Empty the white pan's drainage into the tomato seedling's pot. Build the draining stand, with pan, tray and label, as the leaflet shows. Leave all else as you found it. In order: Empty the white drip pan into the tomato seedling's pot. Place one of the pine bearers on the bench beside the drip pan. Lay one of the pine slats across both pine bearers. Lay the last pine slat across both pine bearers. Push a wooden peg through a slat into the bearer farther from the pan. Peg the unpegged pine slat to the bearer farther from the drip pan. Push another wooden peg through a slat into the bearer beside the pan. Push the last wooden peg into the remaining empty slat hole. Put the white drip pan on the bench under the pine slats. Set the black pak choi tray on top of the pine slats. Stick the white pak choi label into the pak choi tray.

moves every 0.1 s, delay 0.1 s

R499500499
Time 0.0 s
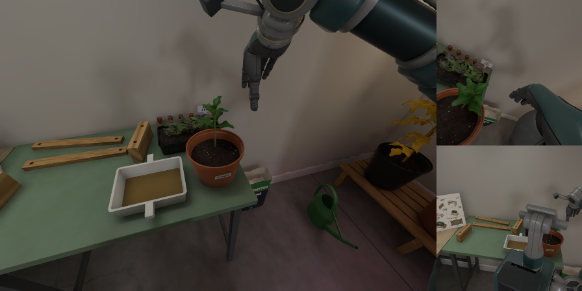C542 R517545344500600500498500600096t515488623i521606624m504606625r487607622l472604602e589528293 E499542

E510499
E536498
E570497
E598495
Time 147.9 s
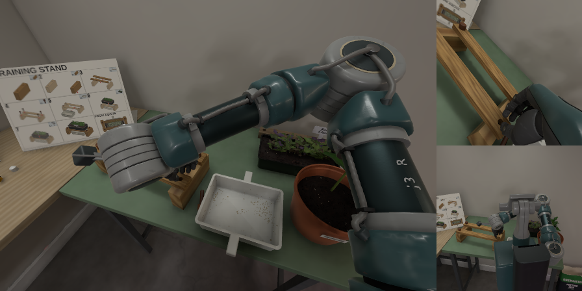C543 R472588316503600507508493599008t515535624i521558625m504558625r487559622l473561609e546528313 E497543

R499506498
R499506498
R499505499
R499505499
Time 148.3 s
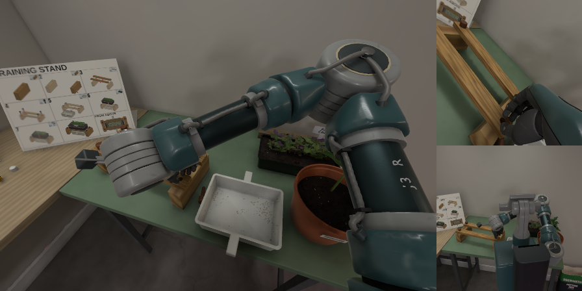C543 R472590316503600507508493599008t515535625i521558625m504558625r488559622l473561609e545529313 E497543

R499505499
R499505499
R499503499
hold
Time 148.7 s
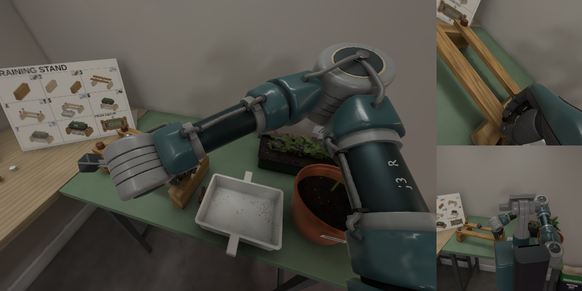C543 R472592316503600507508493599008t515535625i521558625m504558625r488559622l473561609e545530314 E497543

hold
hold
R499496499e499496500
R499490499e499489500
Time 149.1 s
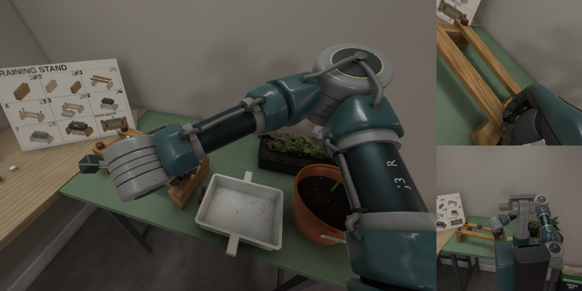C543 R472592316503600507508493599008t515535625i521558625m504558625r488559622l473561609e545530314 E497543

R499482499e500482500
R499476499e500478500
R499471499e501474499
R499471499e501474499
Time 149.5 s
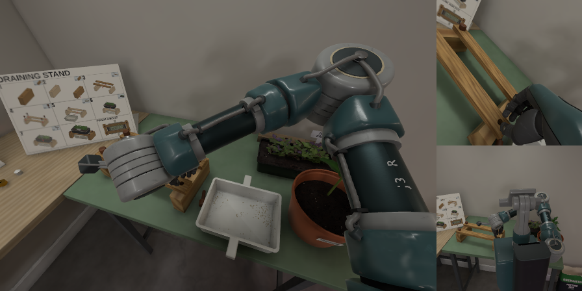C543 R472592316503600507508492599008t515535625i521558625m504558625r488559622l473561609e545530313 E497543

R499475499e501476500
R499476499e500477500
R499478499e500478500
R499477499e500479500
